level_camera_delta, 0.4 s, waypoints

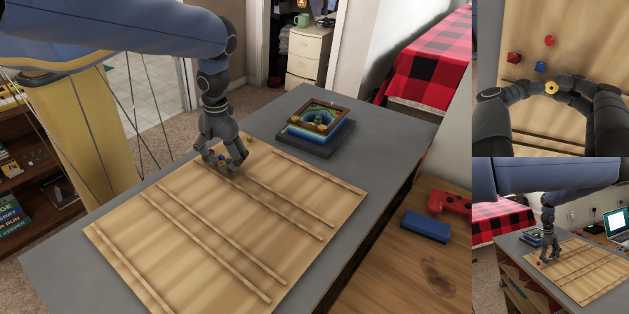R -61 556 650, 0 100 0, 89 0 -46, 13, tips 0 -20 158, 15 16 160, -15 16 160. Camera 1438, -2 63 78, 100 4 0

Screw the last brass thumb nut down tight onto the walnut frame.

R515425510500474500487t500504499i500496499m500498499
